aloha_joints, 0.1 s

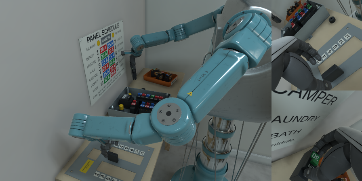R joints 63 21 -72 77 27 -102 109, 550 -208 143, 0 0 -100, 48 -88 0, 37, tips 15 20 124, 24 72 125, 6 72 125. L joints 40 49 -45 61 100 -79 -98, 429 367 63, 0 0 -100, 4 100 0, 52, tips 15 -13 124, 24 -80 126, 6 -80 126. Torso joints 450. Base. Camera 137 806 631, 32 -80 -51, -94 -35 -3
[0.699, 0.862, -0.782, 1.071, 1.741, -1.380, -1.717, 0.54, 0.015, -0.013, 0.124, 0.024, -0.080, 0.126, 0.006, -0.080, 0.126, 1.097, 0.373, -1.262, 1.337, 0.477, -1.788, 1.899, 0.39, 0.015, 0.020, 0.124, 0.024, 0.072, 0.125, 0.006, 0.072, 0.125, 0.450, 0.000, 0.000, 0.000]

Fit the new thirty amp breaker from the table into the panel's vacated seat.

[0.699, 0.861, -0.782, 1.070, 1.740, -1.380, -1.717, 0.54, 0.015, -0.013, 0.124, 0.024, -0.080, 0.126, 0.006, -0.080, 0.126, 1.116, 0.410, -1.262, 1.456, 0.489, -1.804, 1.829, 0.23, 0.018, 0.056, 0.112, 0.022, 0.053, 0.120, 0.005, 0.054, 0.119, 0.450, 0.000, 0.000, 0.000]
